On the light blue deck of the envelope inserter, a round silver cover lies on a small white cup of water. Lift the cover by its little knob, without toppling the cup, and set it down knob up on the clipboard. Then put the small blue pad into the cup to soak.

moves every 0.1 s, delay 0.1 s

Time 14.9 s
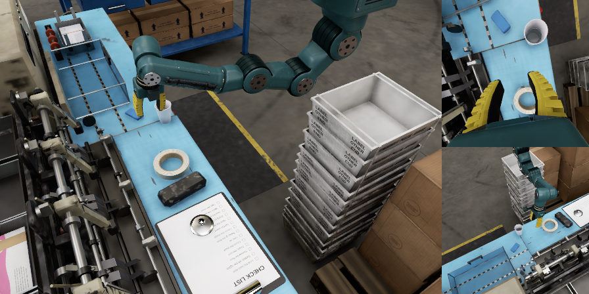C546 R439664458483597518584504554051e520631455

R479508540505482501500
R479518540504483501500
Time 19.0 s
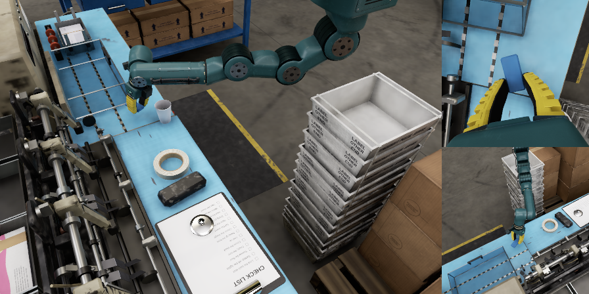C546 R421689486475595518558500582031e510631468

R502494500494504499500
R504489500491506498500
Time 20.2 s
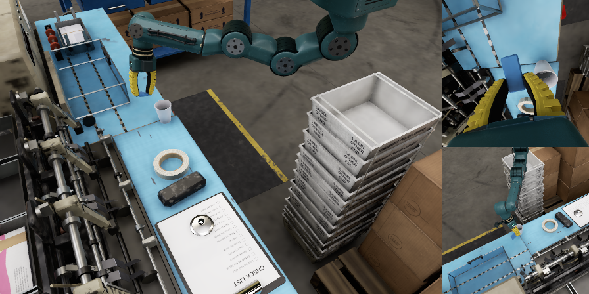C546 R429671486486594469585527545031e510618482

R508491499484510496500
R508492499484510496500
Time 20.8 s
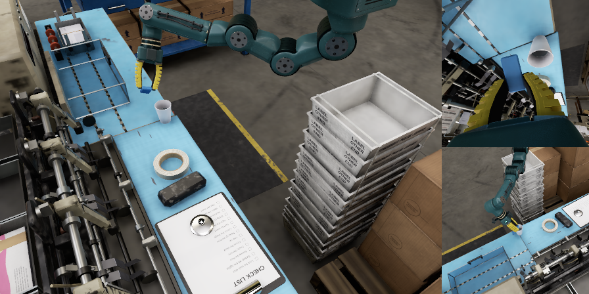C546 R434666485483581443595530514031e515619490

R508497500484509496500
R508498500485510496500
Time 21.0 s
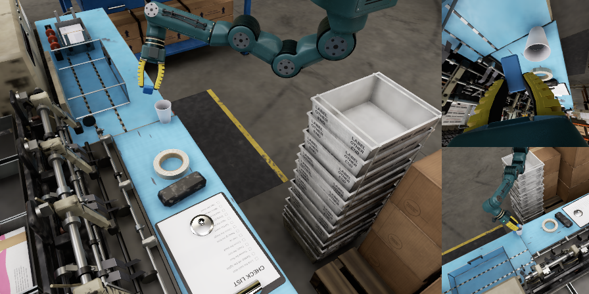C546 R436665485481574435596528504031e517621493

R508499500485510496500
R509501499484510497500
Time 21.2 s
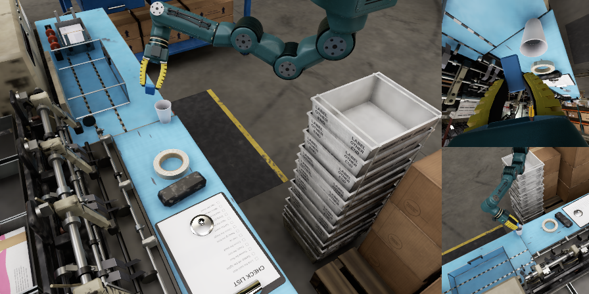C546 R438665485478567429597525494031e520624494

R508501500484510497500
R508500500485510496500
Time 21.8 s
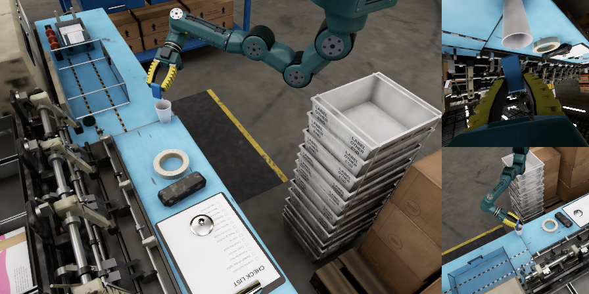C546 R444665485463541416593508463031e531633497

R507500500487508497500
R505500500490506498500
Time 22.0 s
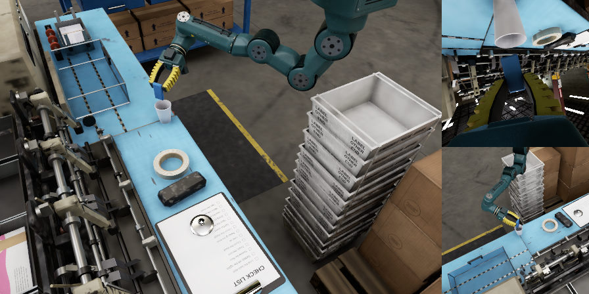C546 R445665485460534415591503458031e534635497

R503501501493504499500
R502501500497502499500
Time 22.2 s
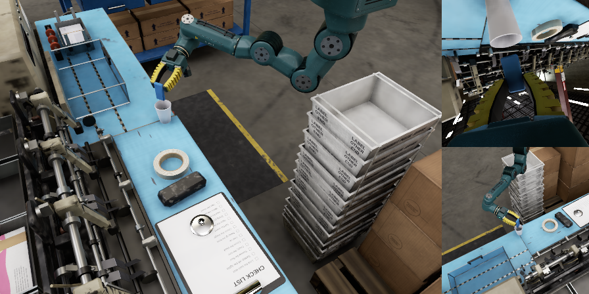C546 R446666485458531415590501456031e536637497

R500500500
hold
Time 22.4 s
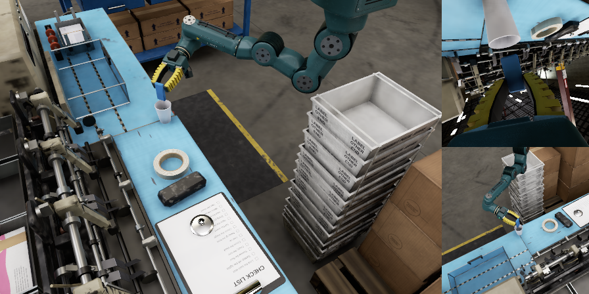C546 R446666485457531415589500455031e536637497

hold
R500508500
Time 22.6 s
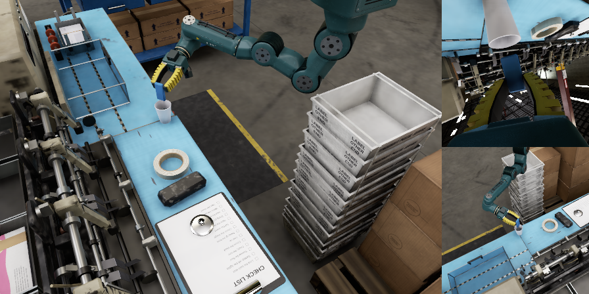C546 R446665485457531415589500455031e536637497

R500515500
R501518499
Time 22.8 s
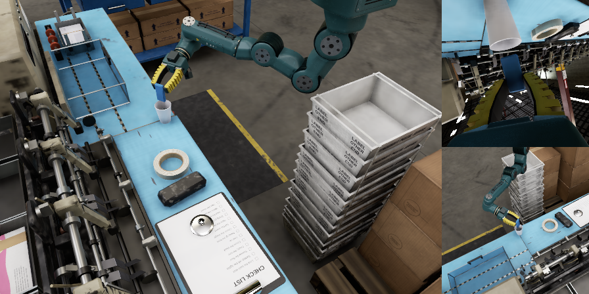C546 R446669485458531415590500455031e536638497

R500518500
R500518500
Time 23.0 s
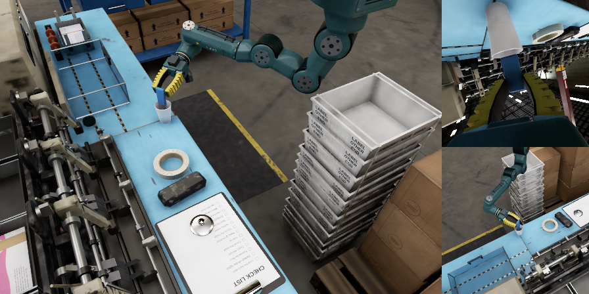C546 R446674485458531415589500455031e536640497

R500516500
R500515500
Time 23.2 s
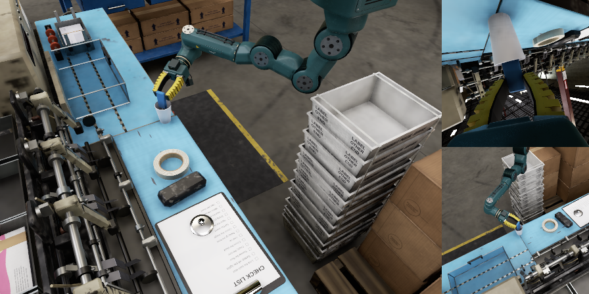C546 R446677485458531415590500455031e535641498

R500513500
R500507500
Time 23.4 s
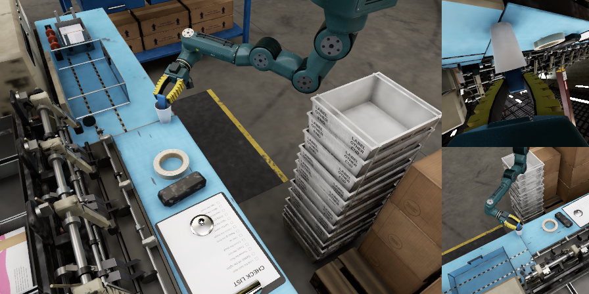C546 R446679485458531415590500455031e535642498

Re504525499
R500501500
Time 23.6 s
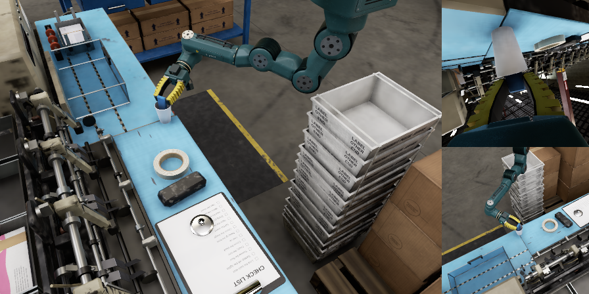C546 R446680485457531415589500455031e535642498

Re503524499
hold
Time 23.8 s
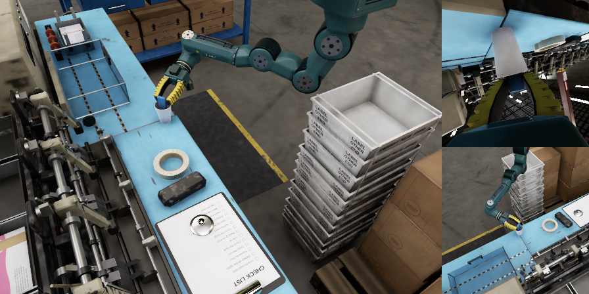C546 R446680485457531415589500455031e535643498

hold
R500500500500500500520
R500499500
R500492501
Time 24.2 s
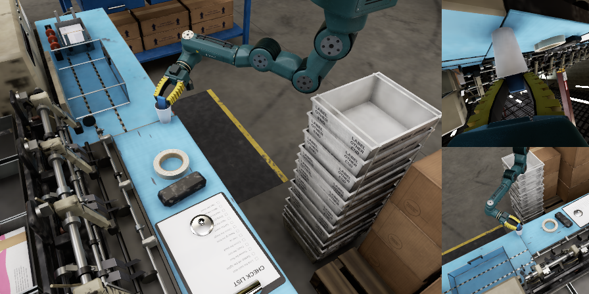C546 R446680485457531415589500455031e535642498

R501483502
R504473508
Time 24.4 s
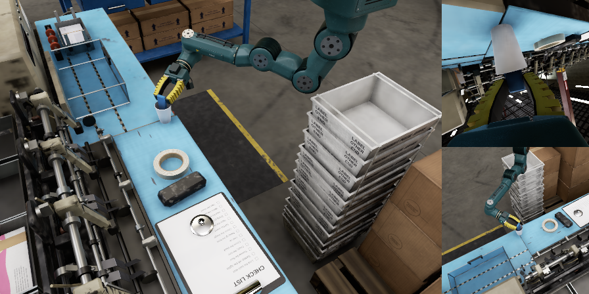C546 R446676485457531415589500455034e536641498

R507466515
R509464520
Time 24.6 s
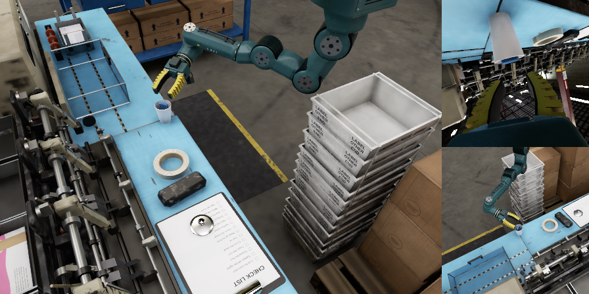C546 R448667490457531415589500455049e537639499

R510467520
R509475516
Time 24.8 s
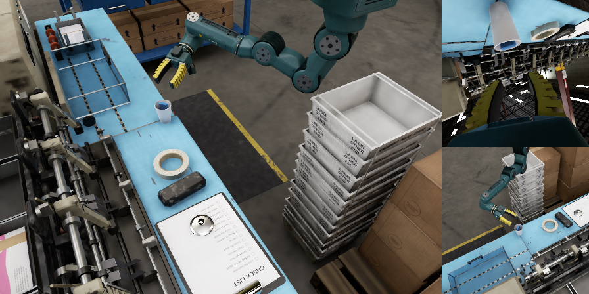C546 R450662493457531415589500455049e538637500

R506484511
R502492505
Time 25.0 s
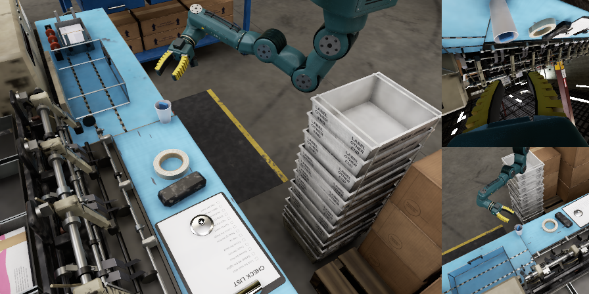C546 R451658496457531415589500455049e539636501

hold
hold
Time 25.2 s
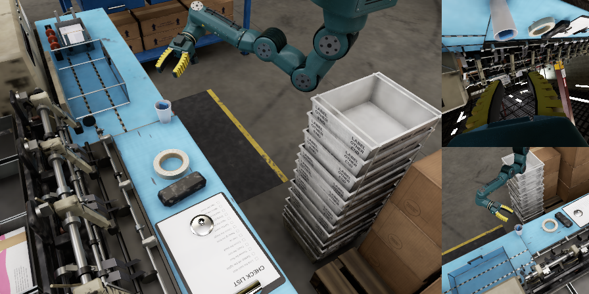C546 R451657496457531415589500455049e539635502

hold
hold
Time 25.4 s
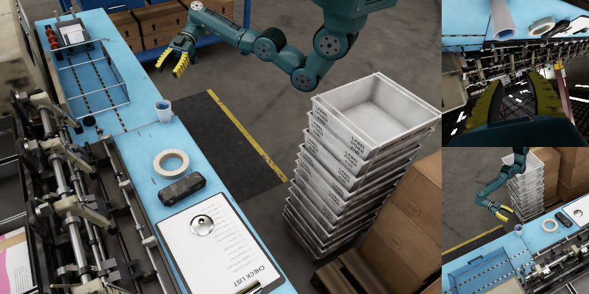C546 R451657496457531415589500455049e539635502

hold
hold
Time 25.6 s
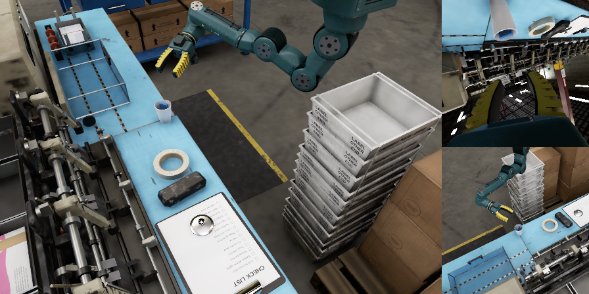C546 R451657496457531415589500455049e539635502

hold
hold
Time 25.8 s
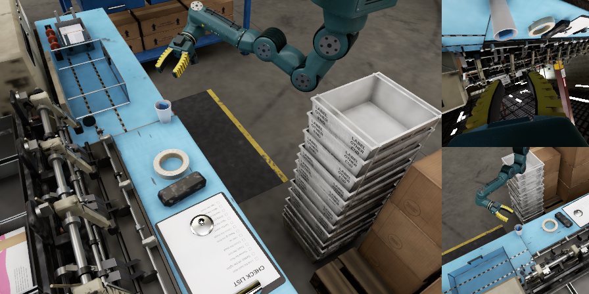C546 R451657496457531415589500455049e539635502

hold
hold
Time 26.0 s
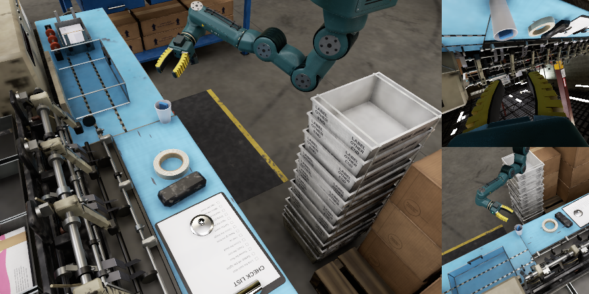C546 R451657496457531415589500455049e539635502

hold
hold
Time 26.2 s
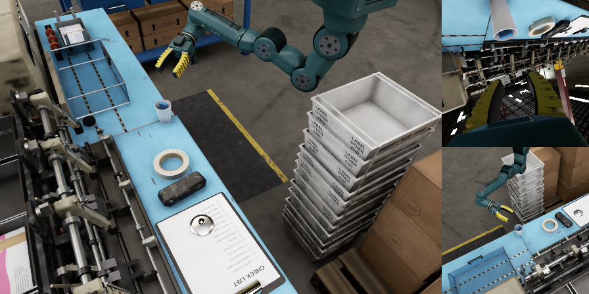C546 R451657496457531415589500455049e539635502

hold
hold
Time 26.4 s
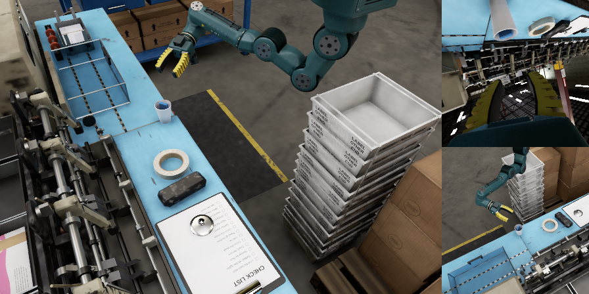C546 R451657496457531415589500455049e539635502

hold
hold
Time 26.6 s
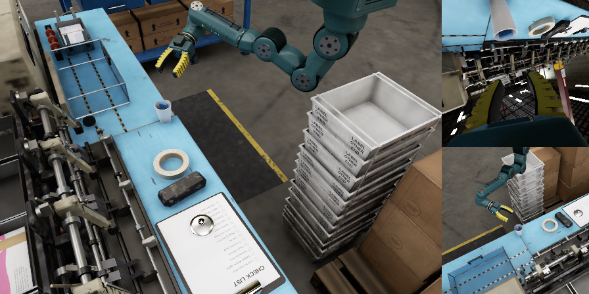C546 R451657496457531415589500455049e539635502

done
